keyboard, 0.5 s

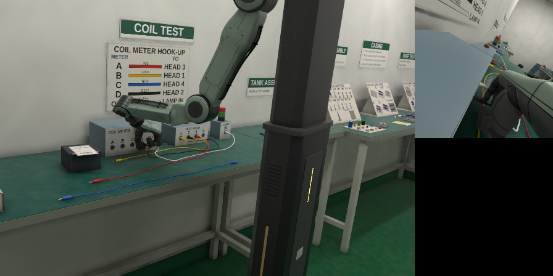R -226 486 1618, -3 98 18, 74 -10 66, 6, tips 22 39 129, 24 75 131, 8 53 88, -13 48 80. Base. Camera 510, 2 25 97, 100 -8 0

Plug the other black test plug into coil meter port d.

> d1 r4 s1 x1 middle 0 0 2
